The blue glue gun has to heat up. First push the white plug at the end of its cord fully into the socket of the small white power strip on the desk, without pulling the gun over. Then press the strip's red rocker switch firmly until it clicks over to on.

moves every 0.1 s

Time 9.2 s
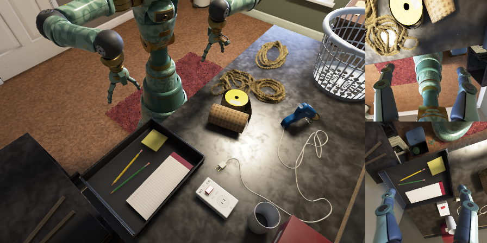C552 R460620368500600500582500557083t500451596i500549597e409586405 L535629429500600500418500443083t500550596i500451597e573595478

R500500502t500501500i500499500 L500501502
R508496500499500499500t500509500i500488500 L500494502
R520489497497499498500t500512500 L500483501
R533481493494499496500t500511500i500489500 L501471501e500476498
R544475490493498494500t500508499i500490499 L501460502e498464497
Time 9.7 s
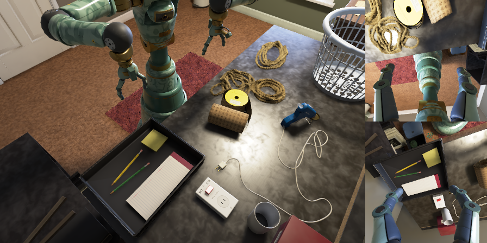C552 R471614365505600495581499558063t500463597i500537597e415584402 L535619429500600500418500443083t500550596i500451597e573590478

R551473489492498493500t500507500i500489500 L500453502
R554475489491498493500t500506500i500489500 L500451502e494456501
R556477489491498493500t500506500i500495500 L500451501e492452504
R556480489491498493500t500506500i500496500 L500451502e489455505
R557485488490498493500t500502500 L500458502e488462505
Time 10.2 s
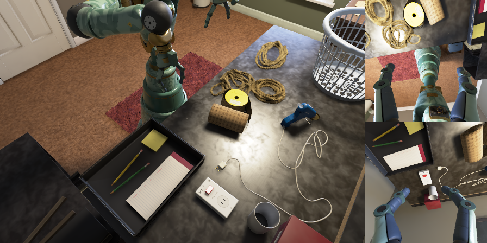C552 R502601358518596479579498562043t500472597i500526597e437578396 L535592429500600500418500443083t500550596i500451597e569567479

R558488487490498493500t500507499i500481495 L500468502e489473503
R558493487490498493500t500501500i500499500 L500481502e493486501
R558496487490498493500t500511498i500487497
R551499489491498494500t500500501i500508501 L499500501
R540500492493499495500t500499500
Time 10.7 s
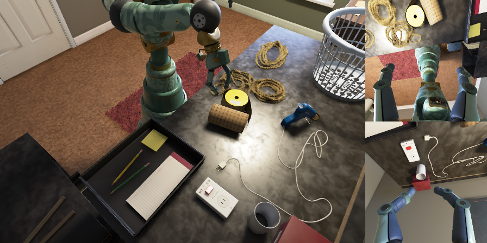C552 R532598350531588464576500565028t500478596i500517596e465576399 L535585429500600500418500443083t500550596i500451597e567560480

R524501496495499497500
R508501500
hold
L499501501
hold
hold
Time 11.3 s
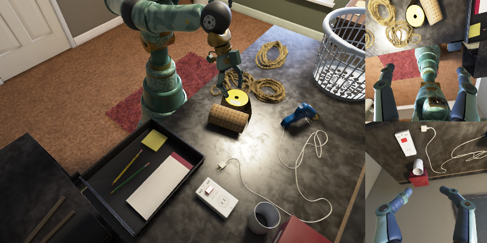C552 R537598349532587462576501565038t500475596i500524596e473576402 L535585429500600500418500443083t500550596i500451597e567560480

hold
R497502504 L499501502
L499502502
R497501503
hold
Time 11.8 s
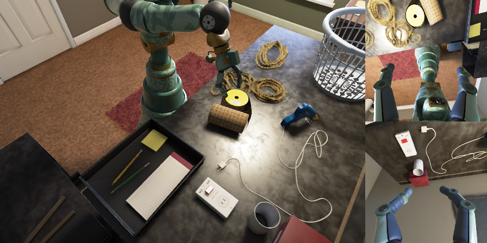C552 R536598350532587462576501565038t500475596i500524596e472576402 L535585429500600500418500443083t500550596i500451597e567560481

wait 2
R499502502 L499502501
R499506502e504505501 L499505501e500507497
R499510502e504512500 L499510501e501514495
R498514502e504517499 L500514501e501518495
R498518502e504520499 L500517501e501521495
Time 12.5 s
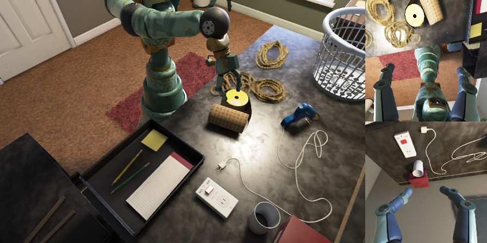C552 R537602350532587462576500565038t500475596i500524596e472581401 L535589429500600500418500443083t500550596i500451597e568565479

R498521502e503524498 L499521501e501525495
R499524502e503526498 L499524501e502527494
R498527502e502527497 L499527501e503528495
R498526502e502526497 L499525501e502526495
R499524502e503525498 L499523501e502525495
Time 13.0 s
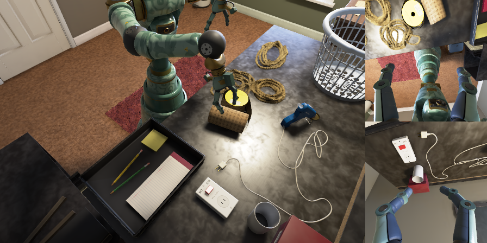C552 R536615349532587462576501565038t500475596i500524596e471596398 L535602429500600500418500443083t500550596i500451597e569580477

R499518502e504520499 L499519502e501521496
R499520502501500500500e504520498 L500521501e501521496
R499522502e503523498 L500522501e501523496
R499523501e503524497 L500522501e501524495
R498523501e502524497 L499522501e502524495
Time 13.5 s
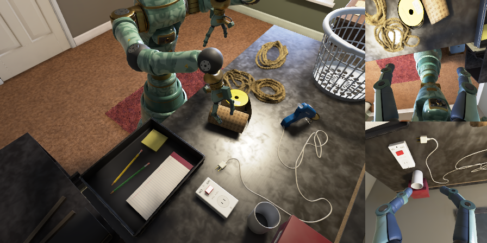C552 R537627349532587463576500565038t500475596i500524596e471610396 L535613429500600500418500443083t500550596i500451597e571593475

R499521502e502522497 L499522501e501523495
R499521502e503523497 L499522501e502523495
R499521502e503523497 L499521501e501523495
R499522501e503523497 L499522501e502523495
R499521501e503522497 L499521501e502522495
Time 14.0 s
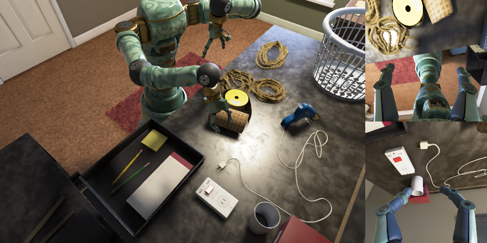C552 R537637350532587463576500565038t500475596i500524596e470624394 L535624428500600500418500443083t500550596i500451597e572607473

R499520502e502521497 L500520502e502521495
R499521502e502522497 L500521502e502522495
R499521501e503522497 L499521501e502522495
R499520501e503521497 L499520501e501521495
R499521502e503523497 L499522501e502523495
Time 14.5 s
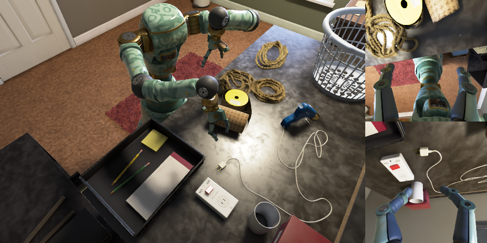C552 R537650349532587463576500565038t500475596i500524596e470637392 L535636429500600500418500443083t500550596i500451597e574619471

R499520502e503522497 L500521501e502522495
R499520501e503521497 L500520501e502521495
R499520501e503521497 L499520501e502521495
R499520501e503521497 L499520501e501521494
R499518502e503520496 L499518501e501520494
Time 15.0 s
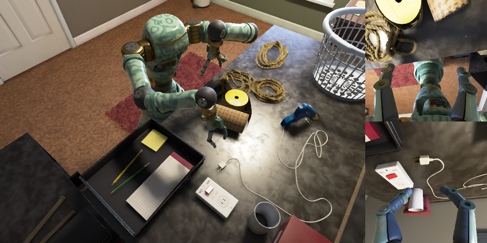C552 R537661349532587463576500565038t500475596i500524596e470650390 L535647429500600500418500443083t500550596i500451597e575631469

R499520502e503522496 L499521501e502522494
R499521501e503523496 L499522502e502523494
R499521501e503524496 L500521502e502523494
R499518502e504523496 L500519502e502521494
R499515502e505521496 L499516501e501518495
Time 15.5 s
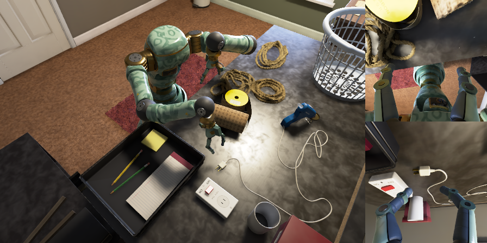C552 R536671350532587463576500565038t500475596i500524596e470664387 L535658429500600500418500443083t500550596i500451597e577644466

R499511502499500500500e504516497 L499512501e500513496
R499509501e504510499 L499508501e500507498
R500502497501500500500e503494502 L500500496e499497500
L501498495
R501496501 L500498501
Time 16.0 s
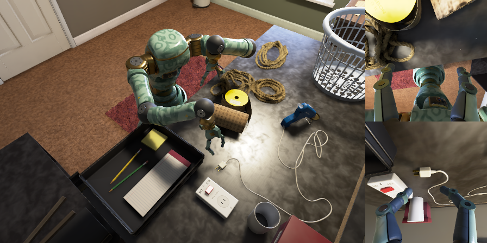C552 R537672349533587462576500565038t500475596i500524596e471666386 L535660428500600501418500443083t500550596i500451597e577646465

R497499504
hold
R499498500 L498501501
R500496499
R501493499
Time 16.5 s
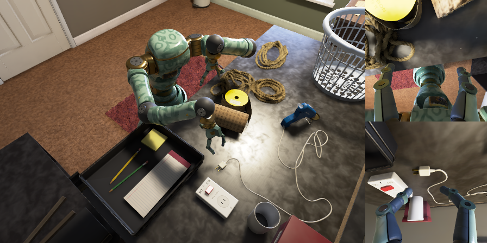C552 R537671349532587462576500565038t500475596i500524596e471665387 L535660429500600500418500443083t500550596i500451597e577646466

R501494500
hold
hold
hold
hold
R499501501
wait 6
R500500502e496488500
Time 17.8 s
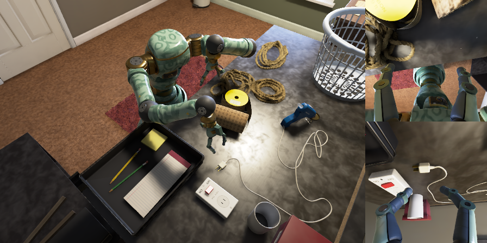C552 R537669349532587462576500565038t500475596i500524596e472664387 L535660429500600500418500443083t500550596i500451597e577646466

Re491478499
Re490475500 L499501501
Re494476501
R499501501e496477502
Re496477504 Le499500499
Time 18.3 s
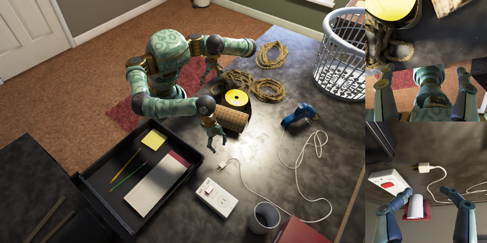C552 R537669349532587462576500565038t500475596i500524596e467652387 L535660429500600500418500443083t500550596i500451597e577646466

Re499477505
Re501477506
Re501477508
Re502478509
Re504479510
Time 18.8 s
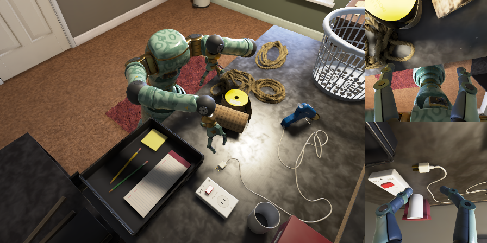C552 R537669349533587462576500565038t500475596i500524596e465639390 L535660429500600500418500443083t500550596i500451597e577646466

Re507479511
R499502501e507484510
Re506492505
hold
hold
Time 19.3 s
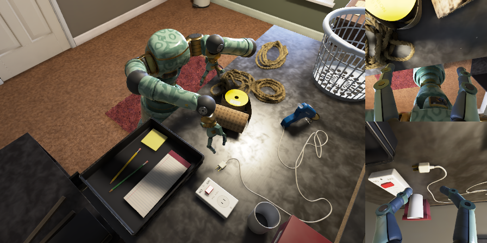C552 R537669349533587462576500565038t500475596i500524596e466632394 L535660429500600500418500443083t500550596i500451597e577646466

hold
R500502500
R504509494
R509519487
R515530480
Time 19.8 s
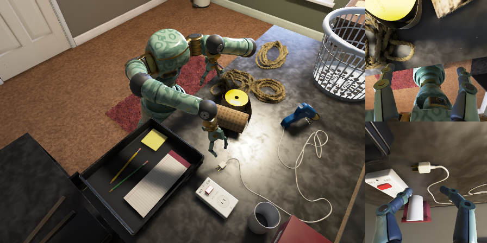C552 R539673346533587462576500565038t500475596i500524596e469636393 L535660429500600500418500443083t500550596i500451597e577646466

R517536477
R511536484
R503530495
R496517508500498500500
R491506517500496500500e483489498
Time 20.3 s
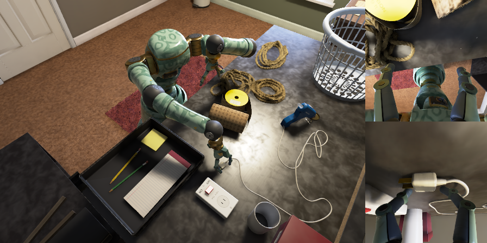C552 R544689340533587463575500566038t500475596i500524596e477647391 L535660429500600500418500443083t500550596i500451597e577646466

R486501524500494500500
R485500528500493500500
R486500526500494500500e476494496
R489498521500496500500
R493488512501500500500
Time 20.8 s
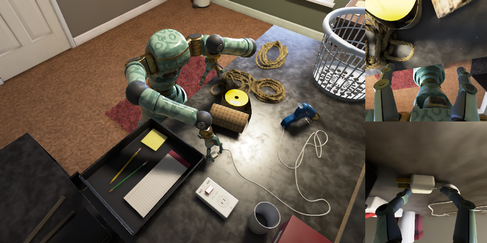C552 R537688352537587466568500573038t500475596i500524596e463640389 L535660429500600500418500443083t500550596i500451597e577646466

R498478505503507500500
R501483504507522500500
R502492505510535499500t500501500
R502496506510541499500t500510498i500485497e526491511
R501497506508543499500t500503500i500497500e528495510
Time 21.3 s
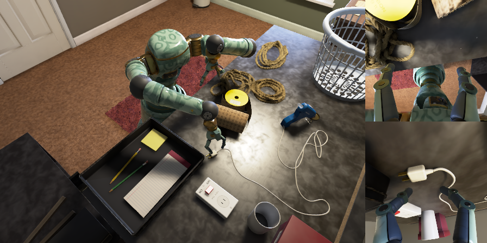C552 R537681354524591465590492542037t500476596i500524596e469635393 L535660429500600500418500443083t500550596i500451597e577646466

R501497506506543499500t500514496i500480494e526502508
R501498506504543499500t500497501i500505501
R501497506501544499500i500506502
R501497506499544499500t500493502
R501498506497544498500
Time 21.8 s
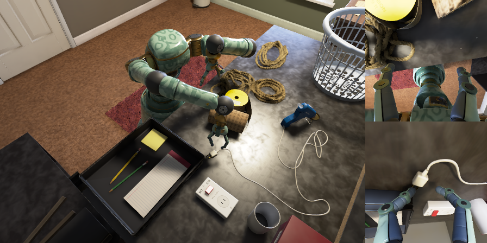C552 R538679357492593464588490455030t500479596i500520597e483636398 L535660429500600500418500443083t500550596i500451597e577646466

R501498506496540499500
R500499504497525499500
R499500502
hold
hold
hold
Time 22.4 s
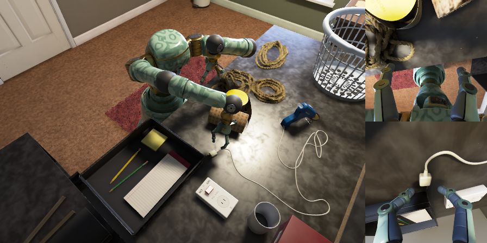C552 R539678358480592466565486425032t500479596i500521597e490639401 L535660429500600500418500443083t500550596i500451597e577646466

hold
R498501501
R498501500
hold
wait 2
R496509499501508499500
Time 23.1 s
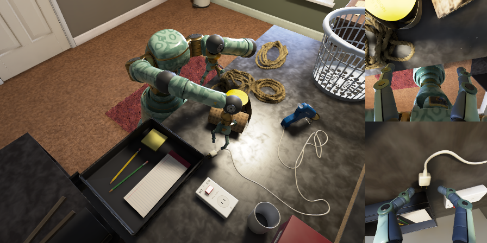C552 R539678358480592466565486425032t500479596i500521597e490639401 L535660429500600500418500443083t500550596i500451597e577646466

R493517496501514498500
R492521495501510499500e503518493
R493520495501504499500
R494516496
R496511498
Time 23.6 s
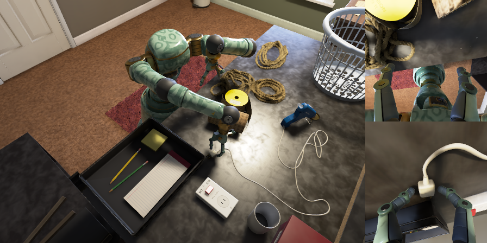C552 R536687355478593471553486416032t500479596i500521597e489645398 L535660429500600500418500443083t500550596i500451597e577646466

R497505500
hold
hold
Rt500505501i500494500
Rt500505500
hold
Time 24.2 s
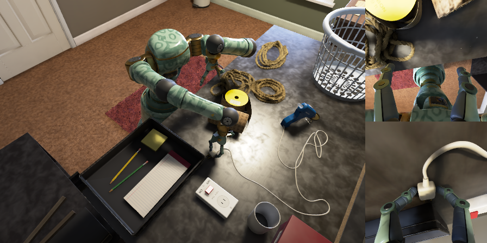C552 R536689355478593471553486416024t500482597i500517597e489646398 L535660429500600500418500443083t500550596i500451597e577646466

Rt500506500i500494500
Ri500494500
Rt500507498i500488496
Rt500521489i500469481
Rt500531477i500459461
R499499502t500527482i500463470
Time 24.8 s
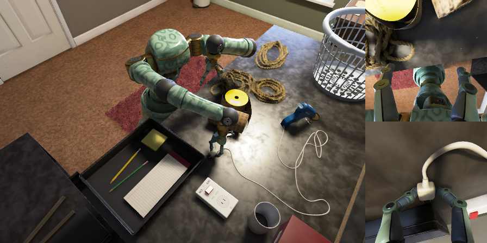C552 R536689355478593471553486416017t500486596i500514597e489646398 L535660429500600500418500443083t500550596i500451597e577646466

R499487503t500520489i500470481
R500473503499501500500t500515493i500474486
R501464499496504495500
R501462494493508489500i500475486
R500473484489513481500
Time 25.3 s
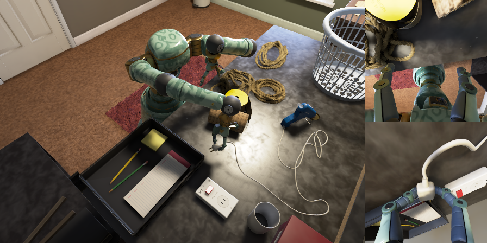C552 R537672352486593465543474414018t500485596i500514597e489641400 L535660429500600500418500443083t500550596i500451597e577646466

R500487476485518474500
R500494472485520470500e479492491
R500495472487520468500
R500496472490518466500
R500497472492517465500
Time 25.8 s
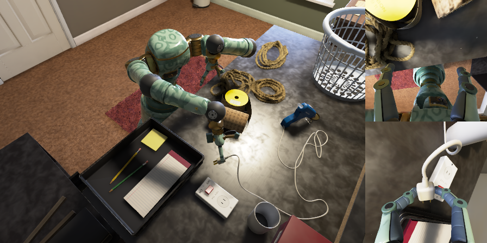C552 R539669338518582445492446416018t500485596i500514596e476637395 L535660429500600500418500443083t500550596i500451597e577646466

R501499472495516464500
R501500472497514463500
R501501471499512463500
R501502471501511462500
R501503472502509461500e498523492
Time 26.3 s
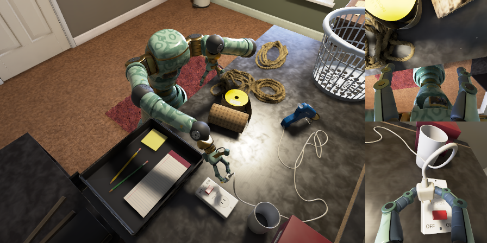C552 R540668319554552433436474428018t500485596i500514596e468645389 L535660429500600500418500443083t500550596i500451597e577646466

R500506473503506463500e504525494
R496513478503504474500e507528495
R493518484501502487500
R493514492500501495500
R496507499
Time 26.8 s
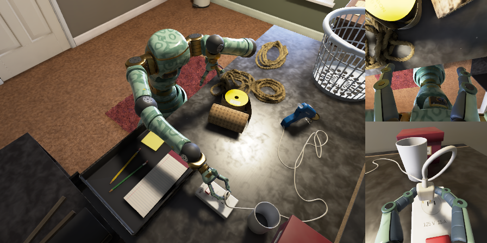C552 R539674308564534432427500431018t500485596i500514596e469657386 L535660429500600500418500443083t500550596i500451597e577646466

hold
hold
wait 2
R498504503
R497507502499500501500
R496506501
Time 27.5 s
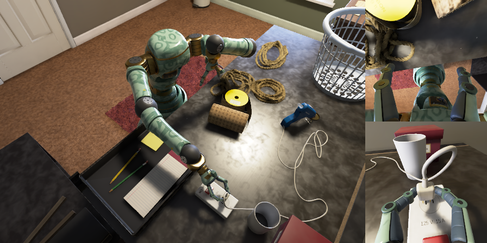C552 R538676308564535432427498431018t500485596i500514596e469658386 L535660429500600500418500443083t500550596i500451597e577646466

R497504501499500500500
R497503501
R498502502
R498502502
hold
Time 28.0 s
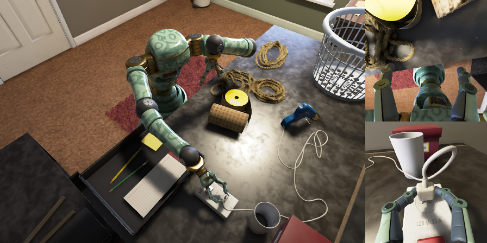C552 R538677307564534431428498431018t500485596i500514596e470660386 L535660429500600500418500443083t500550596i500451597e577646466

R498502503
hold
R499501504
R499501504
hold
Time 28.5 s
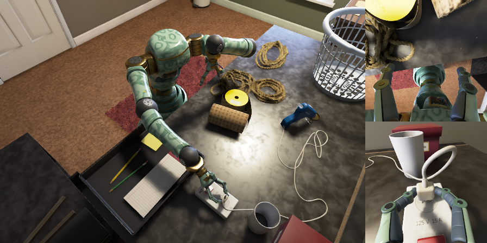C552 R537678307564534431428498431018t500485596i500514596e470660386 L535660429500600500418500443083t500550596i500451597e577646466

hold
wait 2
R499502504
R500505504
R500506503
R500506503t500521490i500472483
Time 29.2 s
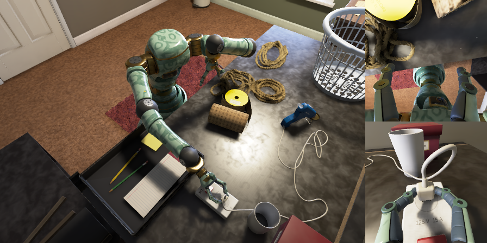C552 R538679307564534431427498431018t500485596i500514596e470661386 L535660429500600500418500443083t500550596i500451597e577646466

R500507503t500524487i500468478
R499507503t500527484i500465473
R499508503t500529480i500462467
R500509503t500531477i500461462
R500510503t500532476i500460459
